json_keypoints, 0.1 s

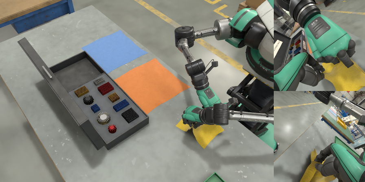R 542 0 87, 0 2 -100, 1 100 2, 0, tips 14 38 124, 24 50 125, 6 53 126, -10 43 56, -22 42 51. L 639 1 86, 0 1 -100, 0 100 1, 0, tips 15 -34 124, 24 -49 125, 5 -48 125, -10 -43 56, -22 -42 51. Base. Camera 1171 340 1003, -38 -52 -76, -79 61 -2
{"right": {"points": [541.1, -2.1, 206.8, 541.5, -9.7, 86.6, 541.8, 10.3, 87.0], "thumb": [13.8, 37.9, 123.8], "index": [24.0, 50.4, 125.2], "middle": [6.0, 53.4, 126.1], "ring": [-10.2, 43.4, 55.8], "little": [-21.9, 41.6, 50.7]}, "left": {"points": [639.0, 0.3, 206.5, 639.4, 10.9, 86.5, 639.5, -9.1, 86.4], "thumb": [15.2, -34.3, 124.5], "index": [24.0, -48.6, 125.2], "middle": [5.4, -48.2, 124.5], "ring": [-10.2, -43.2, 55.8], "little": [-22.1, -41.8, 50.6]}, "base": [0.0, 0.0, 0.000]}

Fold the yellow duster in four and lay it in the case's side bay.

{"right": {"points": [541.5, -2.0, 212.3, 541.9, -9.7, 92.2, 542.1, 10.2, 92.5], "thumb": [19.0, 71.5, 106.9], "index": [19.0, 34.5, 117.4], "middle": [4.7, 35.5, 115.6], "ring": [-10.1, 43.0, 55.7], "little": [-21.4, 41.3, 50.9]}, "left": {"points": [639.4, 0.3, 211.9, 639.8, 10.9, 92.0, 639.8, -9.1, 91.9], "thumb": [19.4, -70.3, 107.4], "index": [18.0, -31.5, 117.3], "middle": [4.4, -35.0, 116.1], "ring": [-10.3, -43.2, 55.5], "little": [-21.5, -41.2, 51.1]}}
